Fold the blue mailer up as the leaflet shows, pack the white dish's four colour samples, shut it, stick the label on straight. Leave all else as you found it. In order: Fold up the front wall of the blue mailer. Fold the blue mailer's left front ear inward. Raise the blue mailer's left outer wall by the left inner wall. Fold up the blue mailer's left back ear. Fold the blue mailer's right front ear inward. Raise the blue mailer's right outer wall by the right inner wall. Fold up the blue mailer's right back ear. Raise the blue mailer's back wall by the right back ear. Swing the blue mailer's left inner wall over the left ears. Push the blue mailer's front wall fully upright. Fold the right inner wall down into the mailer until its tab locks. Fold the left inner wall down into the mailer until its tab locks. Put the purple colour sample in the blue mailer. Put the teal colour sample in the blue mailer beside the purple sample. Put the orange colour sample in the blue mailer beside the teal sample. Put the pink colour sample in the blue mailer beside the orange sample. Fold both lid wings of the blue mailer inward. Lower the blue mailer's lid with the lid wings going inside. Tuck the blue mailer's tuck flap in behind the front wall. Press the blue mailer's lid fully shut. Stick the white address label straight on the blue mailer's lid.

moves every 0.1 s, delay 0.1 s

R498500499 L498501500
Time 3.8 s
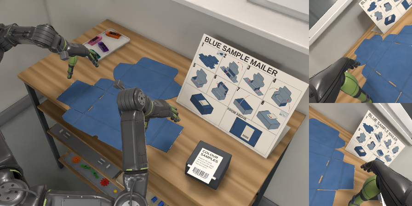C547 R501715427500600501580499561096t515488623i521606624m504606625r487607622l472604602e478708350 L428711492500600501421500439096t515512623i521394624m504394625r487393622l472396602e344691515

R498498500 L498498500
R498492501e500496497 L498492500e518491497
R497484501e500488497 L498484500e517483497
R497476501e500483498 L498478501e518478497
R498476500e500483498 L498477501e518477497
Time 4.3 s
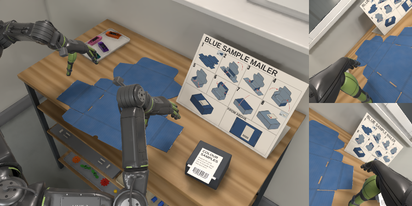C547 R501710427500600501580500561096t515488623i521606624m504606625r487607622l472604602e478704349 L428706492500600501421500439096t515512623i521394624m504394625r487393622l472396602e344687515

R498476501e500482497 L498477500e518477497
R497480501e500484496 L498481500e518479497
R497481500e500486496 L498482500e518480497
R498482500e500487496 L498483500e518480497
R498483500e500487496 L497483500e518481497
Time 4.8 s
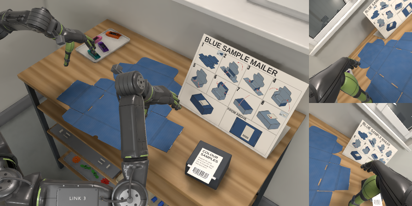C547 R501698427500600501580500561096t515488623i521606624m504606625r487607622l472604602e478693350 L428694492500600500421500439096t515512623i521394624m504394625r487393622l472396602e344676515

R497482501e500487496 L498483500e518481497
R497483501e500488497 L498484501e519482497
R497487501e499490495 L498488501e518483498
hold
L498500500
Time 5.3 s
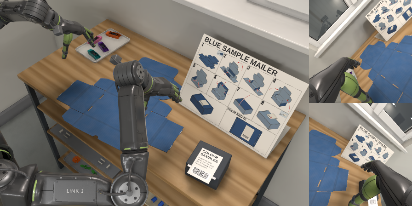C547 R501690427500600501580499561096t515488623i521606624m504606625r487607622l472604602e478683349 L428686492500600501421500439096t515512623i521394624m504394625r487393622l472396602e343666515

hold
hold
hold
B500499501
B502492509
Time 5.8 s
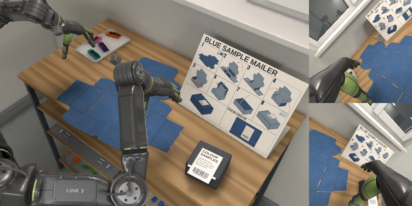C547 R501690427500600501580500561096t515488623i521606624m504606625r487607622l472604602e478683349 L428686492500600500421500439096t515512623i521394624m504394625r487393622l472396602e344666515

B506480523
B511467539
B515456551
B517449560
B519444564
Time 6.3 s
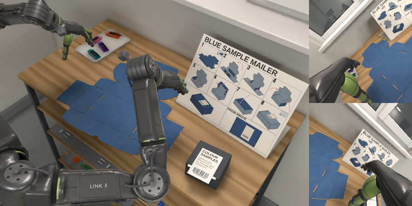C547 R510690437500600501570500572096t515488623i521606624m504606625r487607622l472604602e498683356 L429686490499600501431500428096t515512623i521394624m504394625r487393622l472396602e342666501

B519444565
R495499503 B518447562
B515454555
B512464544
B508476531
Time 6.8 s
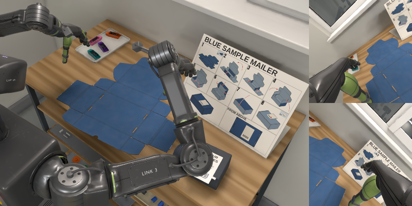C547 R516688453501600501554499584096t515488623i521606624m504606625r487607622l472604602e522683371 L425686488501600500447501415096t515512623i521394624m504394625r487393622l472396602e341666483

B504487515
hold
hold
hold
hold
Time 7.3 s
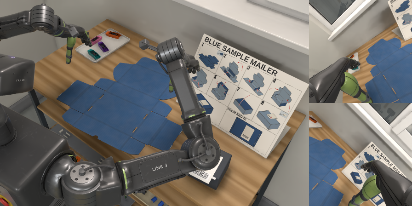C547 R520690457500600500550500586096t515488623i521606624m504606625r487607622l472604602e528684375 L428687489500600500450500413096t515512623i521394624m504394625r487393622l472396602e346666479

hold
hold
hold
hold
hold
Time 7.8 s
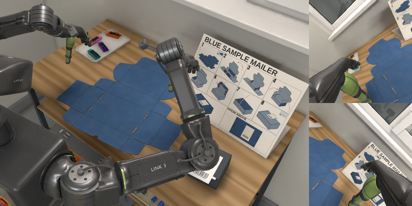C547 R520690457500600500550500586096t515488623i521606624m504606625r487607622l472604602e528684375 L428687489500600500450500413096t515512623i521394624m504394625r487393622l472396602e346665479

L499499499
R498500500500500501500
R495501502501499503500
R491503504502498505500
R486504506503498507500e500503499
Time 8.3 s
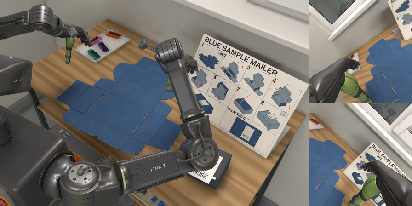C547 R518691458496600502549501587096t515488623i521606624m504606625r487607622l472604602e528685375 L428687489500600500450500413096t515512623i521394624m504394625r487393622l472396602e346666479

R481504507504498510500e501502497
R476505508505497513500e501503497
R471506510506497517500e500507498
R467505510506497520500e500507498
R463502510506497523500e500506498
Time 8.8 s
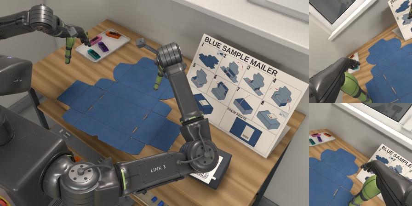C547 R503694464469595510544505590096t515488623i521606624m504606625r487607622l472604602e528687374 L428687489500600500450500413096t515512623i521394624m504394625r487393622l472396602e346665479

R459500508505498527500e500508497
R456497507504499531500e499509499
R455492506504500534500e499510498
R457486505502501538500e500509496
R460481503500502542500e499512496
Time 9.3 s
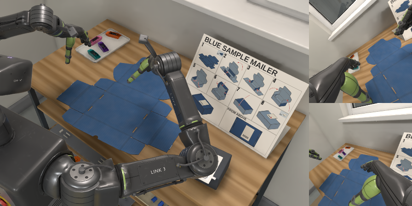C547 R479690469422561516535521591096t515488623i521606624m504606625r487607622l472604602e528692373 L428687489500600500450500413096t515512623i521394624m504394625r487393622l472396602e346666479

R465476503498504545500e499513495
R472471504495506548500e499512495
R483469505492507550500e499512495
R494469507489508553500e499513494
R507472511486510555500e498513494
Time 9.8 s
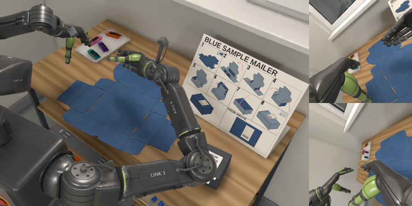C547 R466674472403489523515549586096t515488623i521606624m504606625r487607622l472604602e528697371 L428687489500600500450500413096t515512623i521394624m504394625r487393622l472396602e346666479

R519478514483511557500e498513494
R531488517481512559500e498513493
R542502520478514560500e498514492
R550517520476515560500e497514493
R553535518474516560500
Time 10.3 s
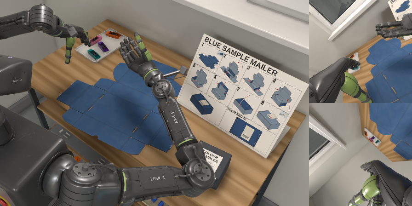C547 R484666482466424556465565567096t515488623i521606624m504606625r487607622l472604602e527703367 L428687489500600500450500413096t515512623i521394624m504394625r487393622l472396602e346665479

R553552514473518560500
R545561509473519558500
R533562504473517555500
R521553502476515550500
R510542501479513545500e496501511
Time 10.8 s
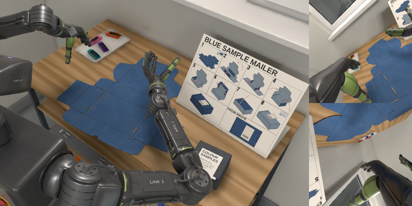C547 R512700489558481580426529560096t515488623i521606624m504606625r487607622l472604602e525709365 L428687489500600500450500413096t515512623i521394624m504394625r487393622l472396602e346666479

R500531502481511540500e496498515
R493523501481509535500e497493517
R488519499481508532500
R483517496481506530500
R479515493480505529500
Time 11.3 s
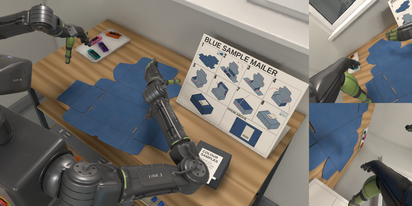C547 R509716489562542566426503567096t515488623i521606624m504606625r487607622l472604602e524707372 L428687489500600500450500413096t515512623i521394624m504394625r487393622l472396602e346665479

R477511490480504527500e499488515
R475507487480503524500e499487514
R476504485481502520500e499487512
R477500485482500518500e499487511
R479498484483499516500e499488510
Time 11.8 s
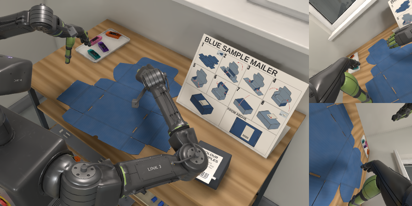C547 R496723482536584540431496572096t515488623i521606624m504606625r487607622l472604602e523701379 L428687489500600500450500413096t515512623i521394624m504394625r487393622l472396602e346665479

R482494484484499514500e499488509
R484492484485498512500e499488508
R485490484487497510500e499489507
R487490485488497509500e499490506
R489489487490497508500e499490506
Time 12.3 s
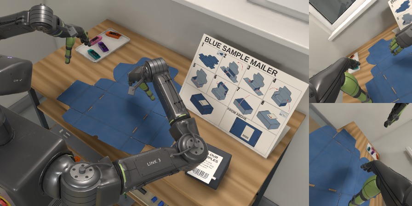C547 R486720473514598516428499570096t515488623i521606624m504606625r487607622l472604602e523695383 L428687489500600500450500413096t515512623i521394624m504394625r487393622l472396602e346666479

R490489488491497507500e499491505
R492489489493498506500e499492505
R493491491494498505500e499494504
R495493492495498504500e499496503
R496494494e499497503
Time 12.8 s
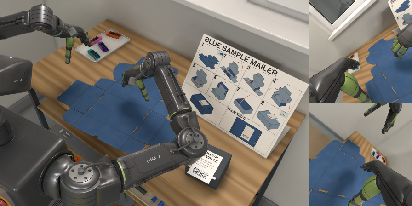C547 R480715467501600501425500566096t515488623i521606624m504606625r487607622l472604602e523690385 L428687489500600500450500413096t515512623i521394624m504394625r487393622l472396602e346666479

R498496497499499501500e500497501
R499498498e499500502
Re499500502
hold
hold
hold
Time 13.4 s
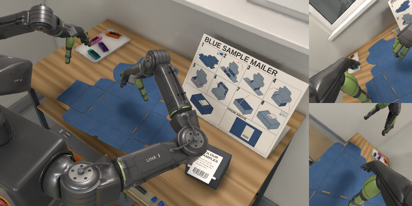C547 R480714466500600500424500565096t515488623i521606624m504606625r487607622l472604602e523689385 L428687489500600500450500413096t515512623i521394624m504394625r487393622l472396602e346666479

hold
R500498498
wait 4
Li499500500m500513500r500505501
Li497500500m500539491r500528499l501515506
Li495500500m501556468r501560478l505546502
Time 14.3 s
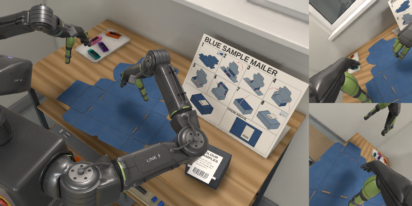C547 R480714466500600500424500565096t515488623i521606624m504606625r487607622l472604602e523689385 L428687489500600500450500413096t515512623i520394624m504402625r487397622l472396603e346666479

Li495500500m502545454r502558452l507563477
Lm502522461r504532448l506546454
Lm501505480r502507468l503517460
Lr500500489l501501482
Lm500500498l500498495
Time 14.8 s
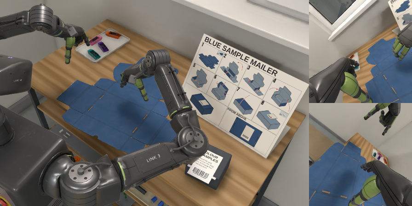C547 R480714466500600500424500565096t515488623i521606624m504606625r487607622l472604602e523689385 L428687489500600500450500413072t515512623i515395624m506456575r490460568l478462564e346666479

Lr500500499l500499497
Rt500502501i500498501m500498500r500498500l500498501 Lt500498501i500504501l500499496
R496511503500499500500t500510501i500490501m500493500r500492500l500494503 L502512496500502499500t500488502i500517499
R491528509499497500500t500514503i500493502m500496500r500495500l500497502 L505531492500504498500t500488501i500517497
R490542510499495501500t500506500i500495500m500495500r500495500l500498501 L506540489501508496500t500487500i500514491
R493546506500495500500t500502500i500497500m500495500r500495500l500496502 L506538486501513494500i501511484
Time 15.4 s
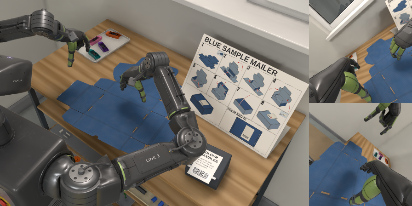C547 R478722468500600499422500563086t515499625i521598626m504601625r488601622l472600604e520694388 L429696487501600500447501415053t515502625i515412622m506456574r490460566l478461559e343672479

R496545501500496500500t500500499i500498499m500495500l500499501 L504533482501516493500t500497498i500504492
R498541499500497500500t500502500m500499500r500497500l500498501 L502531479501516492500t500499497i501503493
R499532499t500519500i500491501m500495500l501498501 L499529476501516492500t500494493
R499521499t500499500i500499500m500498500r500499500e498508498 L497527474501516492500t500489484i500502497e475516489
R500511499e500502499 L495524471501516492500t501487491i500504499r500500499
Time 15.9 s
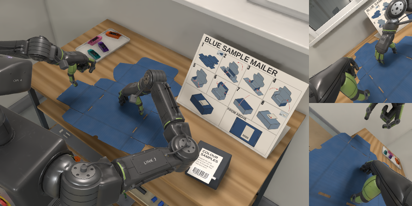C547 R476743470500600499419500559069t515509625i521591626m504595625r488596622l472596607e518704387 L431713477515599500426511434038t516491620i516421608m506456574r490460566l478461559e331684476

Rt500490499 L494522469501516493500t499504502i500500499
Rt500495499i500504499 L493521469500515493500t500502500i500499500
Ri500501500 L493521469500515493500t500499495i500501499
Rt500499500 L493521471501516492500t500487495i501509498m500500498r500499498l501500499
R501504498499500499500t500501500 L494523474501516492500t500498494i500499500m500501500r500500501l501500500
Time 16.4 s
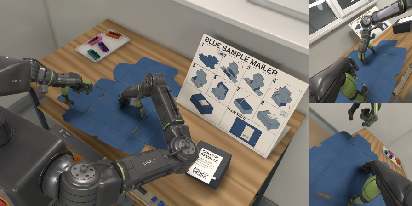C547 R476744470499600501419499559081t515499624i521595625m505593624r488595622l473596607e518704387 L428725460527596496412523458030t516485612i516423607m506456574r490460565l478461559e318690468

Rm499502502 L495526475501516493500t499503498m500500501r500500501
L495529475501516493500t500505497m500500501
L495532479501514493500
L497536484500511494500
L499527491500507496500
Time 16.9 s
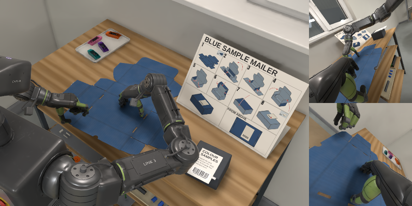C547 R476744470499600501419498559080t515499624i521595625m504594625r488595622l473596607e518704386 L425739449537592490408535482031t516485608i516421607m506457574r490460566l479461559e312694463

Rm499503501 L501511496
L501501499500501500500
hold
hold
hold
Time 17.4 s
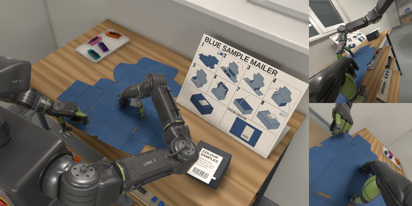C547 R476744470499600501419498559080t515499624i521595625m504594625r488595622l473596607e518704386 L425746446539591487408538488031t516485607i516421607m506457574r490460566l479461559e312697462

hold
Rm499504501
L501499500
hold
hold
R500506499
R500507499
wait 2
Rm498505502 L507507501
L514514503
L519513506
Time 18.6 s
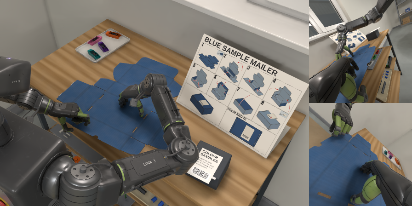C547 R476744470498600502419498559079t515499624i521595625m504593625r488595622l473596607e518704386 L428749447539591487408538488031t516485607i516421607m506457574r490460566l479461559e315700463

Rm499506501 L519506509e519506511
L513496506
L506487503500501500500
Rm499506501 L504478503501503500500t499499499
L506472507501504501500t499498499
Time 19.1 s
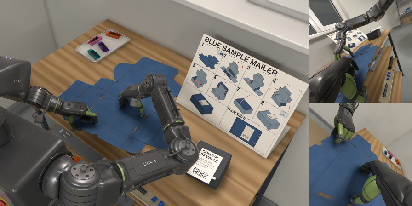C547 R476744470498600502419498559080t515499624i521595625m504594625r488595622l473596607e518704386 L433747449539591486408538489032t517486608i516421607m506457574r490460566l479461559e320700467

Rm499507501 L511470515500504501500t498498499
Rt500500501m500507501 L515472522500505500500
L519478528501506500500t497497499
L521485531501506500500
Rm503503500 L522495533500505500500t496497498
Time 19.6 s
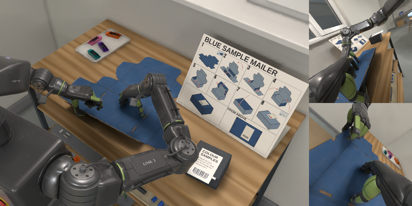C547 R476744471499600502419498559081t515499625i521595625m501596625r488595622l473596607e518704387 L440735459537591484407537497031t518485608i516421607m506457574r490460566l479461559e325688473

Rt500505500i500496500m503499500 L521504532500505500500
Rt501513501i500493501m502495500 L518513528500505500500t496498499
Rt501521500i500489501m502492500 L514517522500504499500
Rt501518501i500493501m501493501 L508512513
Rt501513500i500495500 L502504503t497500500
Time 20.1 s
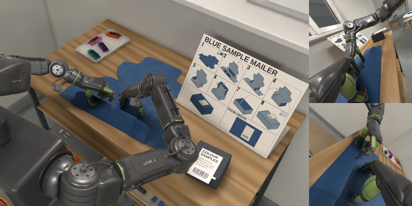C547 R476743470500600501419499559069t514506625i521589626m504593625r488595622l473596607e518703387 L448739472536591480407537503028t517482606i516421607m506457574r490460566l479461559e336692476

Rt501504500i500499500 L494495490t496501500
Rt501500500i500502500m500501500 L485486479t497502500
Rt501497500i500503500 L476487474501499500500
Rt501496500i500504500m500502500 L470494477501497501500t499502500
Rt501494499 L465503488502492503500t500502500
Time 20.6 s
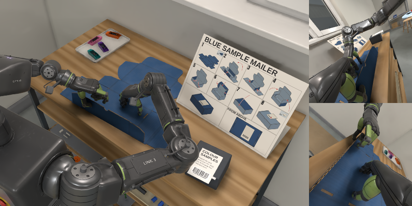C547 R476743470500600500419499559065t514509625i521588626m504591625r488595622l473596607e518703387 L439735464536592483407537502030t513484607i516421607m506457574r490460566l479461559e327687473

Ri500505499 L464509499503487505500t502501500
Rt501493499 L464511506504485506500
Rt500496500m500501500 L466510511505485506500t502500500
L476506515507487506500
L489500518508491506500
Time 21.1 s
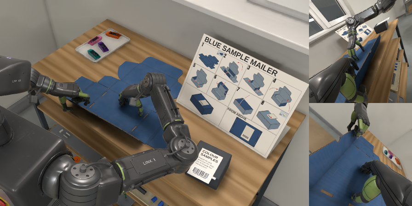C547 R476744471500600501419499559073t515504625i521593625m503591624r488595622l473596607e518703387 L421740468529596499406528481030t516484607i516421607m506457574r490460566l479461559e311685464

Rt500497500i500501500m501503501 L505493521506501505500e509492508
L518490523503509502500e520487516
L528490520501513500500e528490520
L533492513500514500500
L537494502500515500500
